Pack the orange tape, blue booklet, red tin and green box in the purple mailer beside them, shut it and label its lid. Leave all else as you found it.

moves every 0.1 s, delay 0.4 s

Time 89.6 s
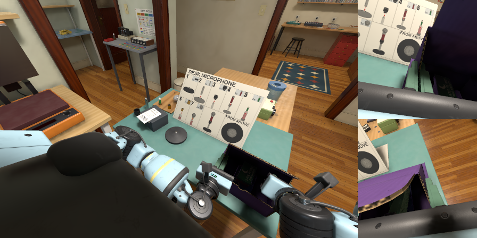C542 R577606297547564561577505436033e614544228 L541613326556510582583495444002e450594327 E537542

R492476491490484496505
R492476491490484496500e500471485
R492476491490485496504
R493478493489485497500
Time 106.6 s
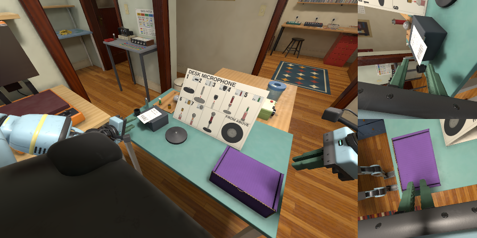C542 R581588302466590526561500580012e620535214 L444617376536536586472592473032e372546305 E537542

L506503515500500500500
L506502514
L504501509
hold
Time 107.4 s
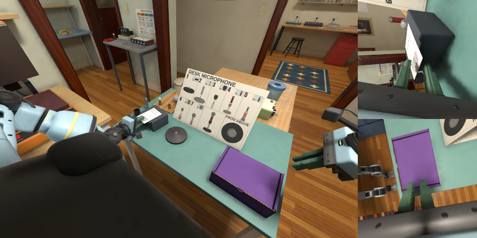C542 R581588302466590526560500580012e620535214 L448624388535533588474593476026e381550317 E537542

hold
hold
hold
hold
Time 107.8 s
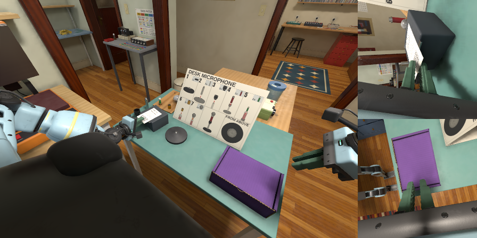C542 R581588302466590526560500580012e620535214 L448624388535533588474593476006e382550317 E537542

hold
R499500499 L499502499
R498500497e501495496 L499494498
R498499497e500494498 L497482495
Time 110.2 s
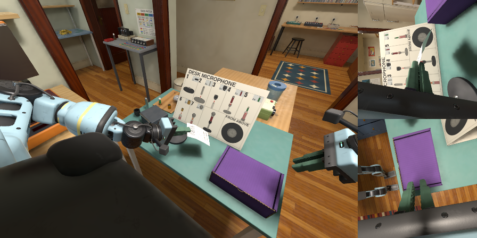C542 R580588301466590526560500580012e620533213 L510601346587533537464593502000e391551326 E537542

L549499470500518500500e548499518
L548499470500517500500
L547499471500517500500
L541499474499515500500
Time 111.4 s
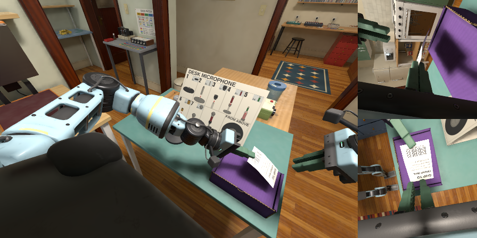C542 R580588301466590526560500580012e620533213 L559600317593533480472593522000e439554343 E537542

R485533511e494512516 L499516502
R485535511 L496516503500501500500
R486535511 L494515505
R487534510 L493515506500500500500
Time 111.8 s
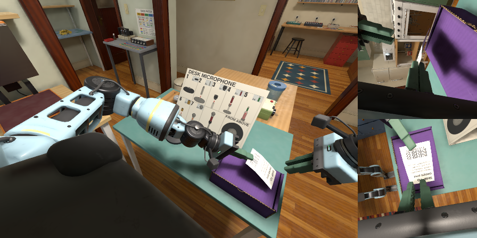C542 R578595303466590526560500580012e620536215 L559604317592533480472593522000e439557343 E537542

R488531509 L494515505
R492527506 L495515504
R496523503e495509507 L496515503
R499517501 L498510502
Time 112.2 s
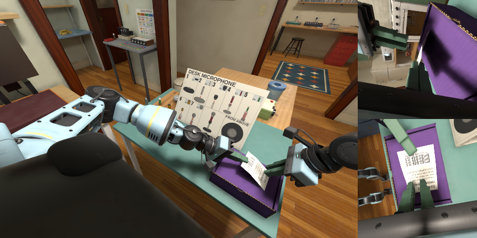C542 R571610307466591525560500580012e617543222 L557610319592533480472593522000e437564342 E537542

R499511501
R500507500
hold
hold
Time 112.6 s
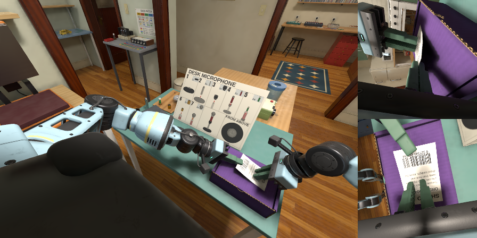C542 R569621310466591526560500580012e614549227 L555617320592533480472593522000e434570339 E537542

L500500499499500500510
L500500499499500500509
hold
hold
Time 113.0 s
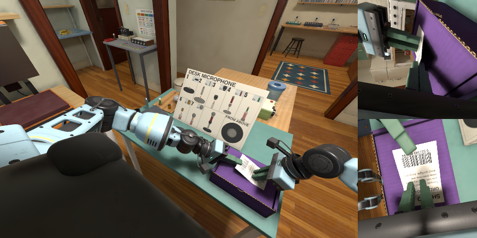C542 R569623310466590526560500580012e614550228 L555617321592532480472593522000e434572339 E537542

L495500504
L488499510
R498499501 L482497515501500500503
R494491504 L481495515
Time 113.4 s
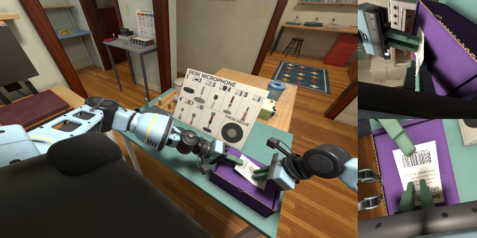C542 R569623310466590526560499580012e614550227 L555617320592532480472594522008e434572339 E537542

R488489509 L480488514500500500516
R484494513 L477477513
R484504512 L476470512500500500515
R490511507 L478471510
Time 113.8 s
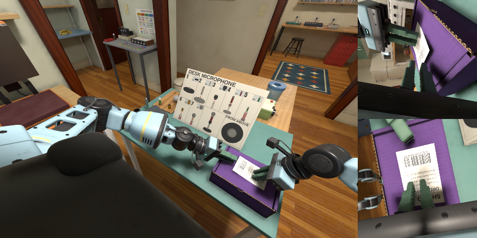C542 R568622310466591526560500580012e614550227 L550616324592532480472593522011e429571338 E537542

R497511503 L485480507
L493491503
R497499502 L499498501
R493491505e497492506
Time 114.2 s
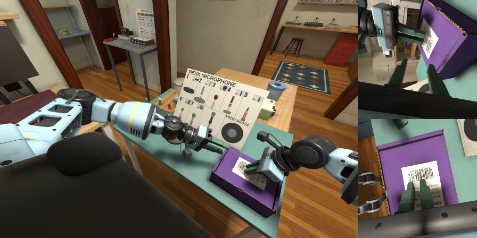C542 R562621315466591526560500580012e611550233 L540606330593532480472593522041e419564338 E537542

R488489509e493491510
R484495512
R485504511
R491512507
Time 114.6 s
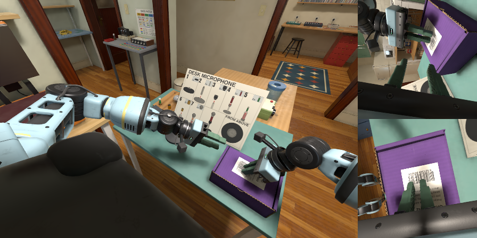C542 R561622316466591526560500580012e609551234 L537602331593532480472593522041e414559338 E537542

R497510504
R498505501
hold
hold
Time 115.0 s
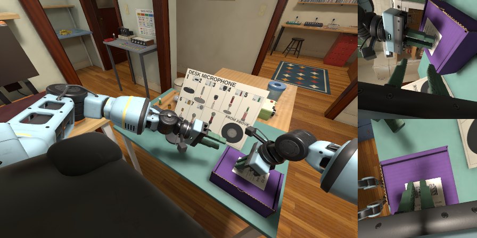C542 R555622321466591526560500580012e605551240 L537603331593532480472594522041e415560338 E537542

hold
hold
R501490497499500500503 L497495501500500501514
R504477494499500500526 L493491502500500501528
R510468486e514479485 L491488502500500500500
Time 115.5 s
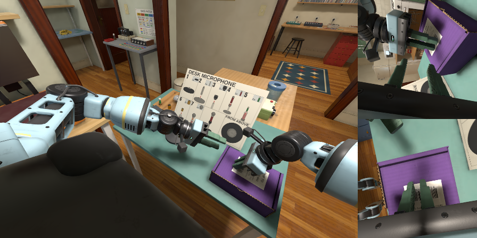C542 R554623321467591526560499580012e604551240 L537603331593532480472593522041e415560338 E537542

R514468477500500500535e519478477 L491489501500500500525
R518469472e521479471 L492489501
R519470470500500501537e520482469 L492489501500500500514
R519470470 L492489502
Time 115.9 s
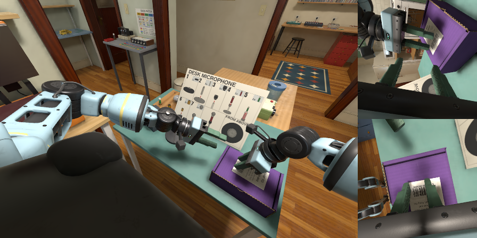C542 R556615318467591526561500580038e608546237 L535599331592533480472593522069e412556337 E537542

R519470470500500500532 L492489502500500500514
R517472473 L492489502
R515477477499499500500 L492490501
R509487486 L495494501
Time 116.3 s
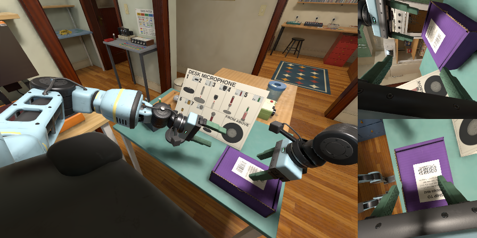C542 R563603307466590526561500579085e614540227 L532595332592533480472593522096e409554337 E537542

hold
hold
hold
hold
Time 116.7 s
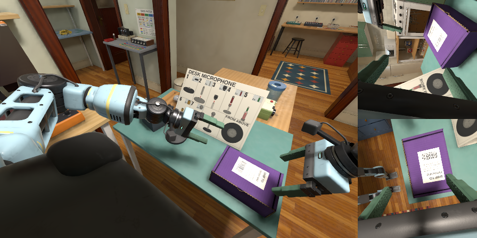C542 R570592297466590526561500580110e620535214 L528590333592533480472593522110e405550335 E537542

hold
hold
R500500500
hold
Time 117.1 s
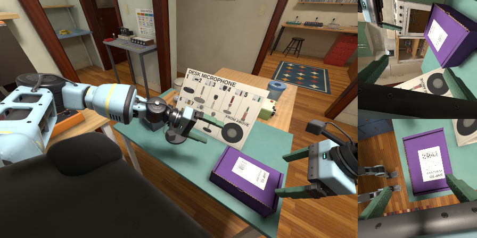C542 R570592296466591526560500580110e621534213 L528590333592533480472593522110e405550335 E537542

hold
hold
hold
hold
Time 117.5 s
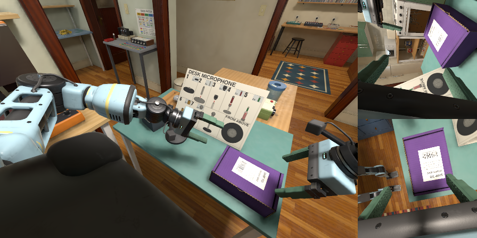C542 R570592296466591525560500580110e621534213 L528590333592533480472593522110e405550335 E537542

hold
hold
hold
hold
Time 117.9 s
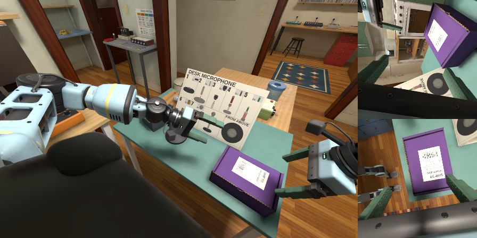C542 R570592296466591525560500580110e621534213 L528590333592533480472593522110e405550335 E537542

done
